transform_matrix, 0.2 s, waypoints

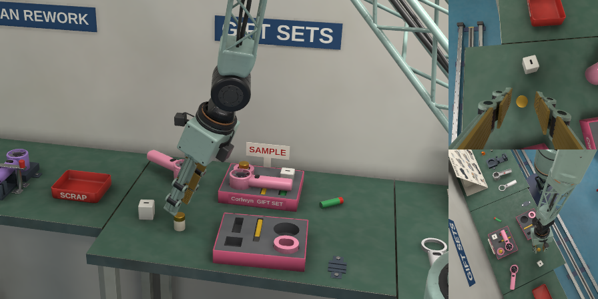R 667 -460 84, 38 -10 -92, -26 -97 0, 49. Base. Camera 283 893 890, 18 -88 -43, -98 -21 1
matrix: 0.889 -0.259 0.378 0.667 -0.238 -0.966 -0.103 -0.460 0.392 0.001 -0.920 0.084; gripper: 0.049
base: 0.000 0.000 0.000

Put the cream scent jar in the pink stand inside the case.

matrix: 0.889 -0.259 0.378 0.667 -0.238 -0.966 -0.102 -0.459 0.392 0.001 -0.920 0.067; gripper: 0.038
